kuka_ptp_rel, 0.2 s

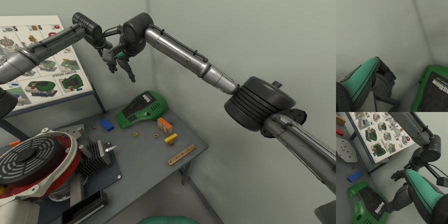R joints 91 0 -63 69 59 -62 0, 589 187 353, 34 8 -94, 45 86 24, 86, tips 15 -4 125, 23 97 126, 6 97 126, -10 40 66, -21 39 60. L joints 101 35 -79 58 56 -64 44, 749 282 343, 22 1 -97, -94 -28 -22, 0, tips 21 -45 81, 17 -48 125, 6 -43 74, -10 -40 66, -22 -39 60. Torso joints 251. Base. Head 0 35. Camera 139 0 550, 74 0 -67, 0 -100 0

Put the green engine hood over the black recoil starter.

R: PTP_REL {A1 0.18, A2 -0.10, A3 1.48, A4 1.71, A5 -1.70, A6 -1.60, A7 0.58}
R: GRIP(85.8)
L: PTP_REL {A1 -0.29, A2 0.78, A3 3.45, A4 1.99, A5 -1.88, A6 -2.35, A7 -0.35}
SET_torso({t1 -18.7})
